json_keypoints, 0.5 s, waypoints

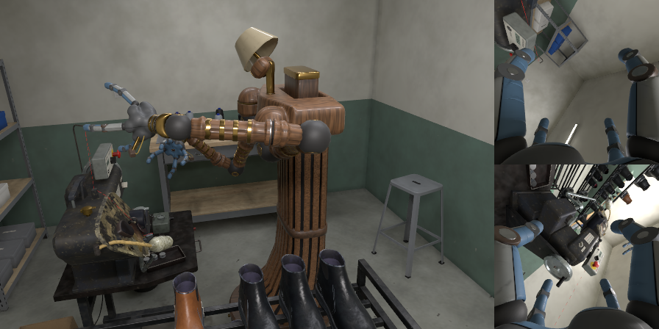R 562 -152 1141, 38 89 -27, 10 25 96, 166, tips 0 -94 179, 94 0 179, 0 92 179, -95 0 179. L 662 440 1523, 75 -66 0, 66 75 -4, 195, tips 0 110 179, 110 0 179, 0 -110 179, -110 0 179. Base. Camera 415 1767 1823, -13 -92 -36, -99 16 -4
{"right": {"points": [516.6, -258.2, 1172.8, 552.5, -174.8, 1051.0, 571.9, -129.0, 1230.5], "thumb": [0.0, -93.5, 178.7], "index": [94.4, 0.2, 179.0], "middle": [0.0, 92.4, 179.2], "ring": [-94.6, 0.1, 179.2]}, "left": {"points": [572.5, 519.7, 1523.9, 733.6, 520.4, 1518.9, 590.7, 359.5, 1527.9], "thumb": [0.0, 109.8, 178.8], "index": [109.8, 0.0, 178.8], "middle": [0.0, -109.8, 178.8], "ring": [-109.8, 0.0, 178.8]}, "base": [0.0, 0.0, 0.000]}

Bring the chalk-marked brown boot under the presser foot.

{"right": {"points": [516.6, -258.1, 1172.8, 551.0, -178.3, 1037.0, 573.5, -125.4, 1244.6], "thumb": [0.0, -109.5, 178.7], "index": [109.5, 0.2, 179.0], "middle": [0.0, 110.2, 179.1], "ring": [-109.5, 0.1, 179.2]}, "left": {"points": [572.2, 519.7, 1524.1, 733.3, 520.5, 1519.3, 590.4, 359.6, 1528.1]}, "base": [0.1, 0.0, 0.000]}
